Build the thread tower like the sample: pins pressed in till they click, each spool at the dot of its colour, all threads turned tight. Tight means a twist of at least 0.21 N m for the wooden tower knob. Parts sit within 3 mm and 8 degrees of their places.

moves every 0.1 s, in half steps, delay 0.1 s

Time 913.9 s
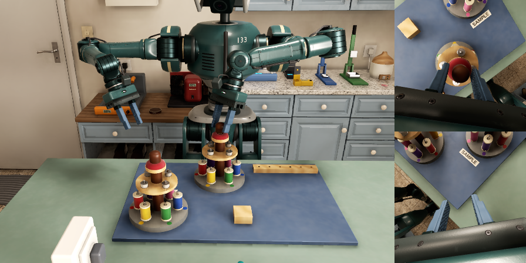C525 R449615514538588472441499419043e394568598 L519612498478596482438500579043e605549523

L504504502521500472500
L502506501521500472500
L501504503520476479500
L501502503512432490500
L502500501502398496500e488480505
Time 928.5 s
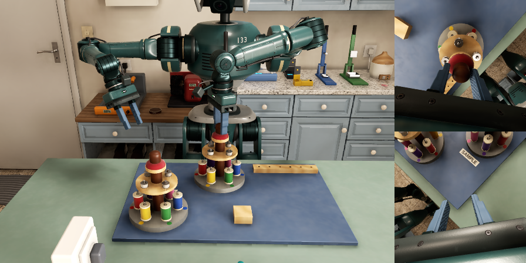C525 R449615514538588472441499419043e394568598 L520613499501600501455500590040e589542523

L499500502500384500500
L500500500500384500500
L501500498500384500500
L498500499500384500500
L499500502500384500500e482470513
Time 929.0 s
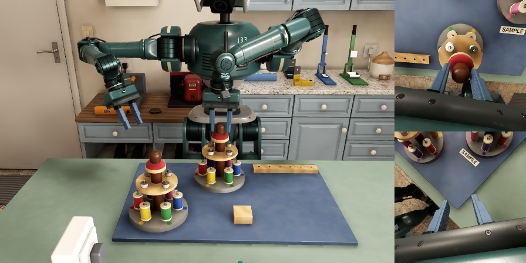C525 R449615514538588472441499419043e394568598 L520613499501600501400501506040e586536525

L500498500500384500500
L500500500500384500500
L500500500500386500500
L500500500501386498500
L500500500501384498500
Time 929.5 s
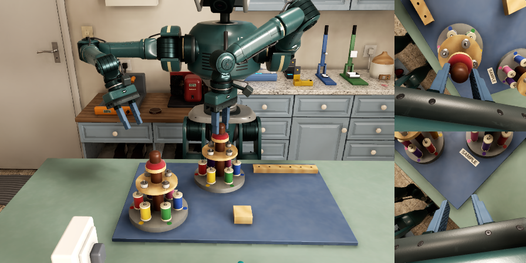C525 R449615514538588472441499419043e394568598 L520613499501600500445501417040e582529529

L500500500500386500500
L500500500500384500500
L500500500500398500500e467472526
L500500500500440500500
L499500502
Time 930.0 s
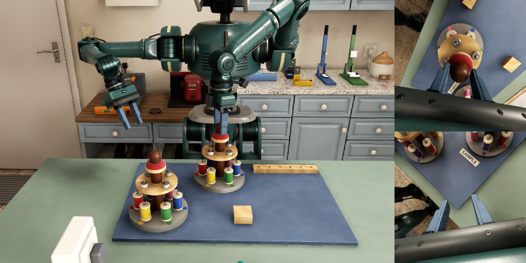C525 R449615514538588472441499419043e394568598 L520613499501600501537500407040e575522534

L500502500500498500500
hold
hold
L499500502500500500461
hold
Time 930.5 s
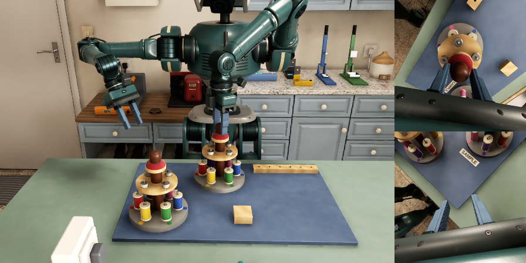C525 R449615514538588472441499419043e394568598 L520613499501600501540500408039e574521535

L500500500
hold
L501500498500514500500
L501500498500556500500
L501500498500596500500
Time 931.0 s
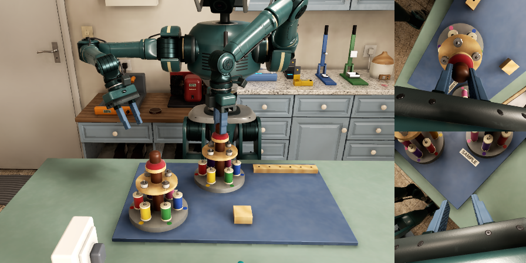C525 R449615514538588472441499419043e394568598 L520613499501600501533500405030e574522535

L501500498500612500500
L501500498500616500500
L501500498500614500500
L501500498500616500500
L501498498500616500500
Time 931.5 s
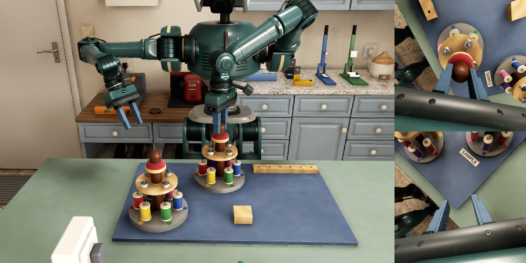C525 R449615514538588472441499419043e394568598 L520613499501600501437501422030e581528529

L502498496500616500500
L502498496500614500500
L502498496500616500500
L500498496500614500500
L500498496500614500500e511520492
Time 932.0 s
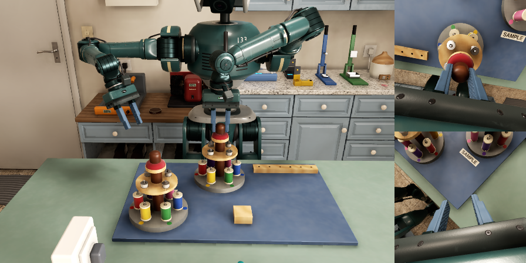C525 R449615514538588472441499419043e394568598 L520614499501600500401501516030e586536525

L500498496500614500500
L500498496500616500500
L499498497500616500500
L499498497500616500500
L499498497502616501500e507516495
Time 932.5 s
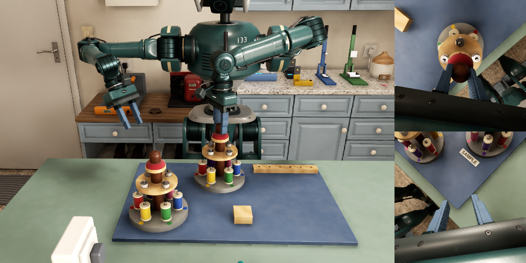C525 R449615514538588472441499419043e394569598 L520614499501600500464500593030e588542523

L499498497502614501500
L499498497502614501500
L499498497502616501500
L501498498502616501500
L501498498502618501500
